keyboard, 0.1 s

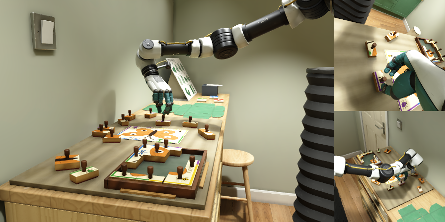R -13 206 1088, 0 100 1, 60 1 -80, 25, tips 15 27 124, 24 66 126, 6 67 125, -10 40 66, -21 39 59. Base. Camera 277, 0 19 98, 100 -1 0

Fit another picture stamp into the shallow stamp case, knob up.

> f4 x10 index 0 -1 0 middle 0 -2 -1
